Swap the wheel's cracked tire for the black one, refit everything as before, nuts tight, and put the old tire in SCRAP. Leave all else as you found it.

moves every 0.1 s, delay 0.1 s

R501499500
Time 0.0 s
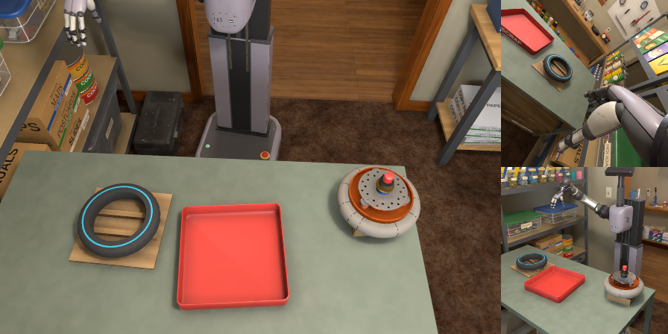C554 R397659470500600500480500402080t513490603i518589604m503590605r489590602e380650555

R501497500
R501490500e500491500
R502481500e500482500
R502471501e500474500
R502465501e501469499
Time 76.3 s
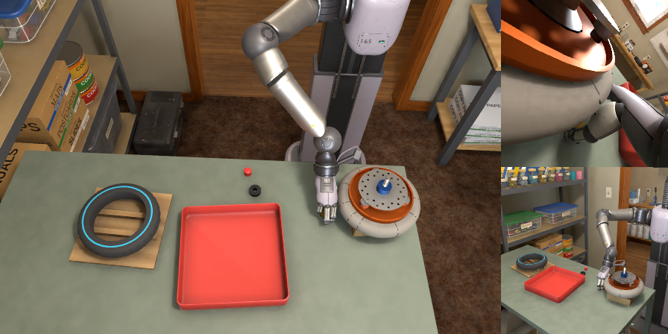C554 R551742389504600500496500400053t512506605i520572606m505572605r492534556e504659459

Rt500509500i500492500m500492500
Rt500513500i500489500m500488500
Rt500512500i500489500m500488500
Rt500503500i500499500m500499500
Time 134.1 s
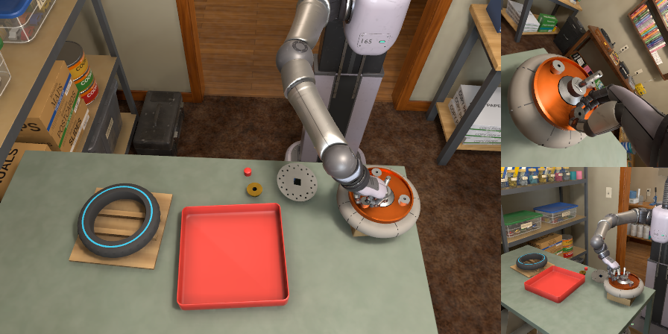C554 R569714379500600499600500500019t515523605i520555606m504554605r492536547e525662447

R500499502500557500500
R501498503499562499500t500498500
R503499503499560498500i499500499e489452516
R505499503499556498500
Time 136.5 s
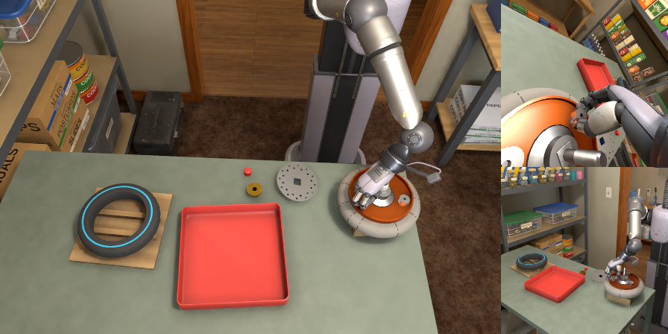C554 R569715379500600500419500441016t514524604i520552605m505554605r492534551e561632452

R500498504500426500500
R500499504501430500500i499492497r500500498
R500499503500436500500
R499499503499441500500
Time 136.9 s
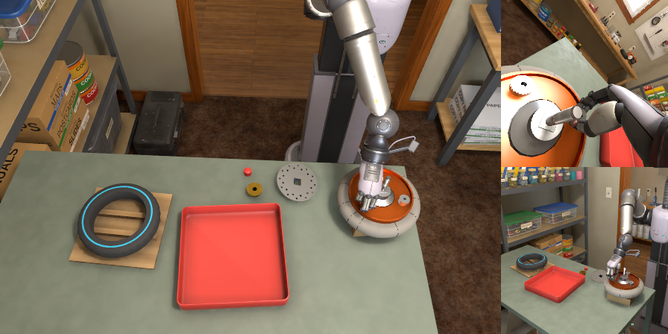C554 R570715379500600501485501401016t514525604i520552605m506555605r492534549e546624456

R499499502499446499500t498517494m499490496r500501499
R498498501499448500500
R497498500499448500500
R497498499498445499500
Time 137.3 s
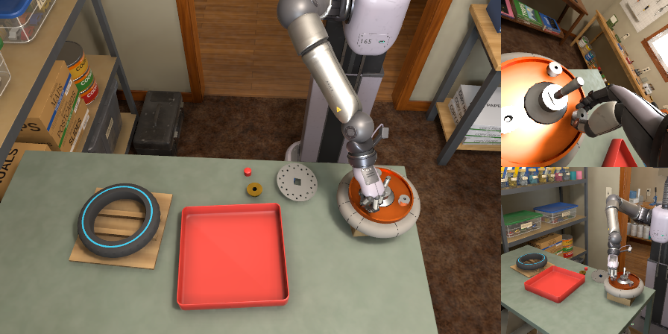C554 R570715380500600502544502410016t512525604i520551605m505555605r492535548e522636454

R497498499499442499500t500518494r499501499
R497498499499439498500
R498498498499435498500
R499498498499441498500t499510497i499495498m500495498
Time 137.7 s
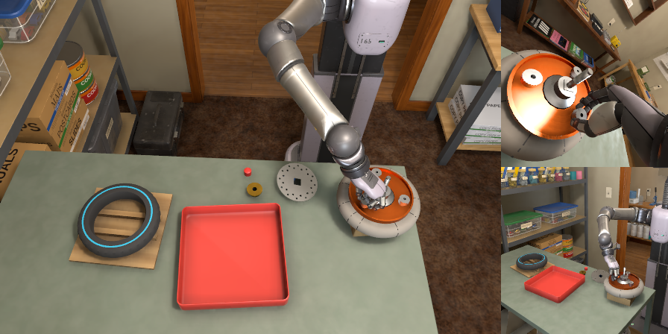C554 R569715380498600501587502451016t513525604i520552605m505555605r491536547e515655452

R500498499499457497500t499501500i500499500m500499500r501500500
R500499499499484498500t499498500i500501500m500501500
R500499499499516499500t498497500i500502500m500503500e481497508
R500499500499542500500t498497500i500503500m500504500
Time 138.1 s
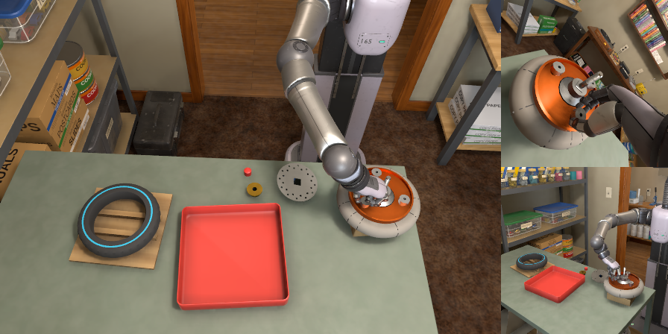C554 R569714380500600501600500499019t515523604i521554605m505556605r492536547e525662447

R500498501499556500500
R501497502499561499500m500501500
R502498503499560499500i499500499e489450516
R504498503499557499500i499499499
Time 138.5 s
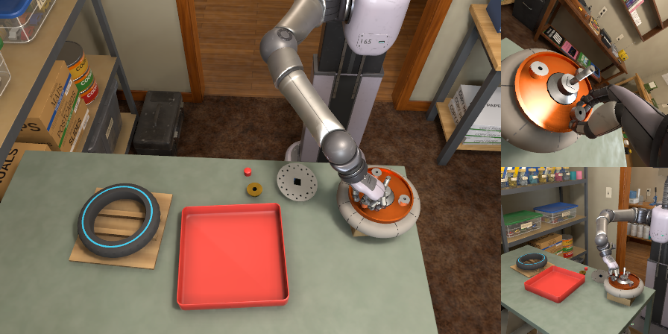C554 R569715379498600500587502451025t513520604i521557605m505559605r492536547e514655452

R504499502499553498500e538433505
R503499502499551498500e563430504
R500498501500552499500t500499500i500502501r500499504
R497497500500557499500
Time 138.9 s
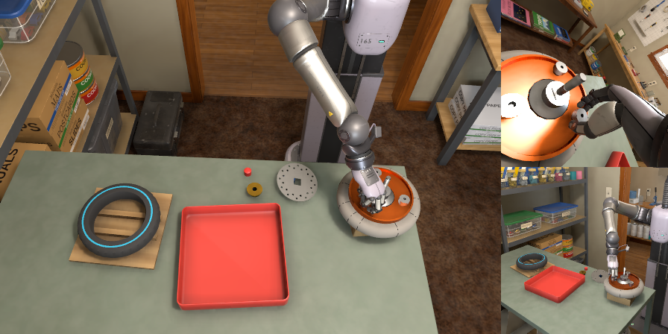C554 R570715380499600500545501411025t513520604i520557605m505559605r492536547e523635454

R496496499499563500500r499500505
R497496498498569500500i500501500r500499504e583489505
R499497499498573501500r500499503e566507499
R500499500499576500500r500499502
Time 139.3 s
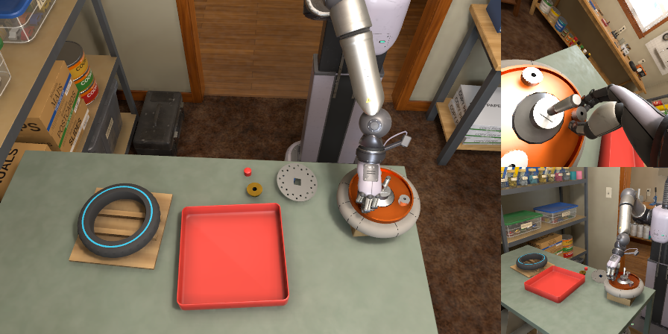C554 R569715380500600501483501401027t513519604i520559605m505559605r492535552e551623457

R502500501499577500500t500502500i500498500m501499500r500500502e531537483
R503500501500575500500t500505500i500495500m501495500e520548478
R502500502500573500500t499500500i500495500
R501500503501561500500t500499500i500495500m500495500
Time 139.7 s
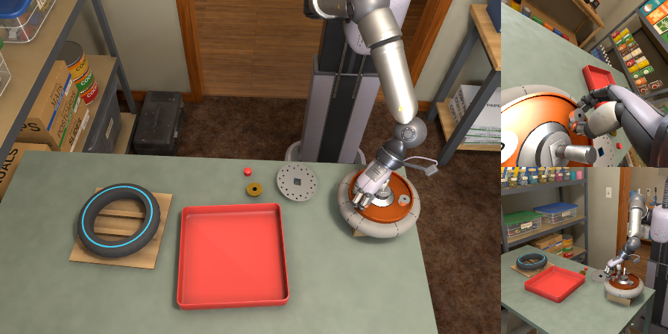C554 R569714379500600499416500445024t513521605i520557605m505558605r492534555e563632453

R501501504501541500500t500505499i499498499m500499499
R502500504501522500500t501513497i499496499m499496498r500500498
Rt502520494i499493497m499492496
Ri499492497m499491496r500500497
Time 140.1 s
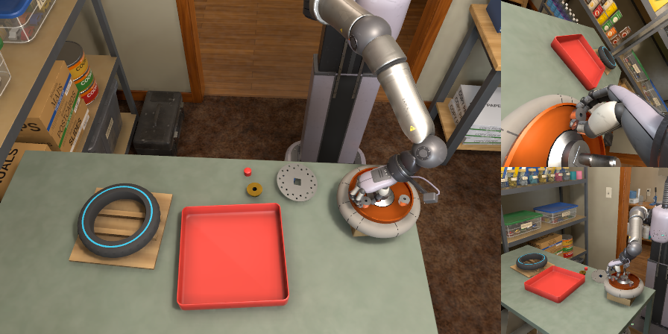C554 R569714379500600500400500497019t513523604i520554605m506556605r492534555e567646448

Rt501517495i498489497m500490497
Rr500500498
Rr500500498
Rm499490496r500500498
R500499502500488500500
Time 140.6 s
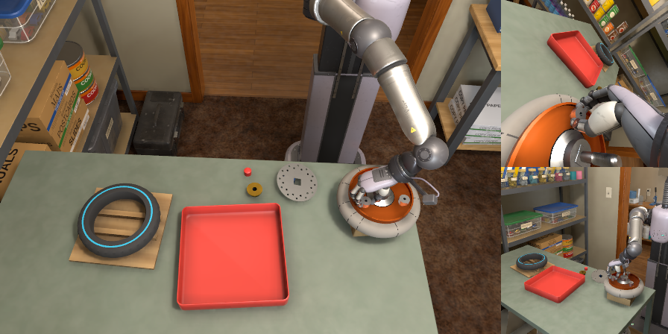C554 R569714379500600500400500500017t513525604i520554605m505555605r492534551e568648448

R500499502500469500500i498490496r500500498e491465509
R500498502500450500500
R500498502500438500500e478446518
R500498503500432500500t500518494m501492497r500501498
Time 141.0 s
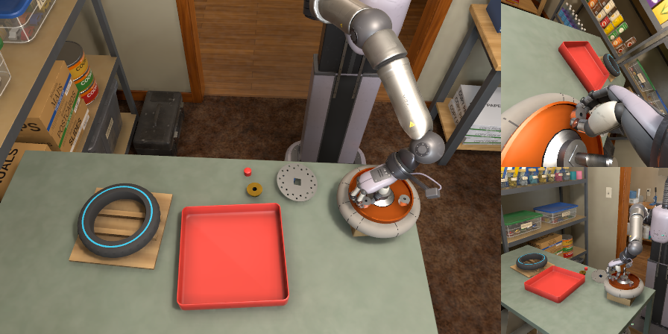C554 R569714379500600500403500476017t513524604i520553605m504554605r492534549e566640450

R500499503500430500500
R500499503500429500500e460469514
R500499503500429500500
R500499503500431500500t499518494i499491497r500501499
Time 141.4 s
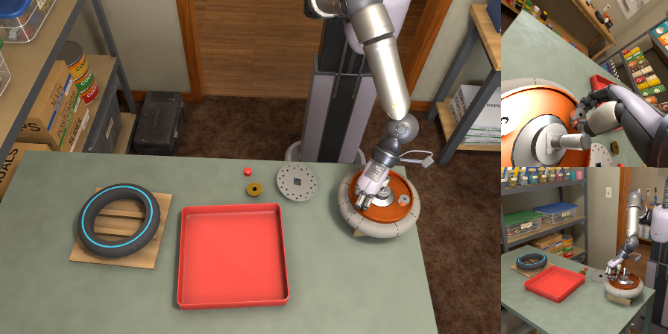C554 R569714379500600500445500417017t514524604i520553605m505554605r492535547e557626455

R501499503500436499500
R501499502500441499500e415528497
R500499501499445499500
R499499501499447500500
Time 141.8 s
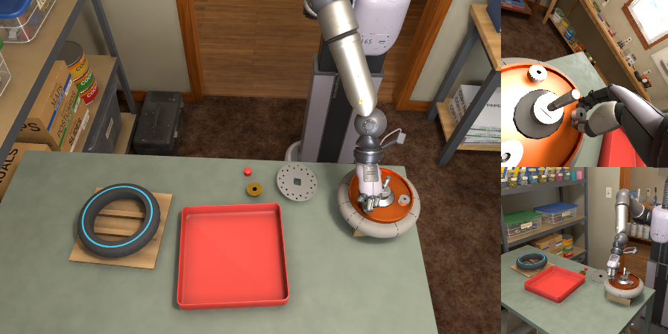C554 R570715380500600501512501401017t511525604i520553605m505556605r492536546e537626455

R498498500498448500500
R497498499499447500500
R497498499499443499500t504517494m499490496
R497499499500438499500
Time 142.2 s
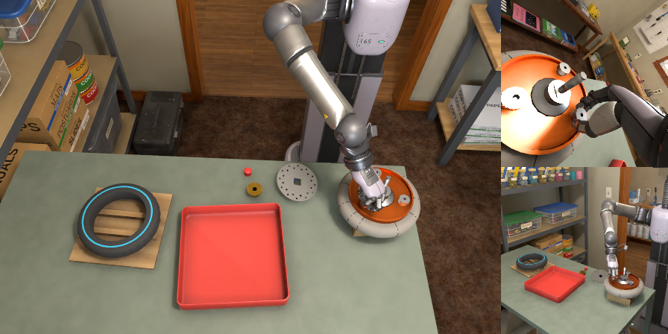C554 R570714380499600501564501423017t510525604i520552605m506556605r492536546e516644454

R498499500499436498500
R500499500499438498500
R500497500499444498500
R501487501500460499500
